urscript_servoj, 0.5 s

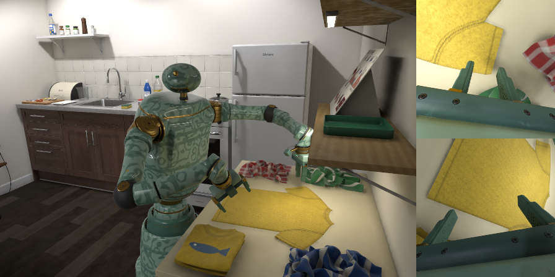R joints 58 51 -46 116 115 -90 107, 476 -145 864, 4 61 -79, 49 68 55, 110. L joints 99 45 -95 86 118 -99 118, 581 274 828, 0 1 -100, -73 69 0, 42. Torso joints 219. Base. Camera 998 -1035 1392, -56 78 -27, 81 58 -2
servoj([1.0143, 0.8886, -0.7951, 2.0214, 2.0129, -1.5640, 1.8748]) # right
rq_move(0) # right
servoj([1.7360, 0.7775, -1.6515, 1.4945, 2.0521, -1.7270, 2.0670]) # left
rq_move(158) # left
set_torso([0.219])
set_base([0.000, 0.000, 0.0000])

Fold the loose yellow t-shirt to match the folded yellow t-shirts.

servoj([1.3012, 0.4079, -1.1438, 1.8867, 2.0413, -1.7587, 2.0601]) # right
servoj([1.7356, 0.7790, -1.6508, 1.4957, 2.0522, -1.7258, 2.0662]) # left
set_base([0.000, 0.000, 0.0003])
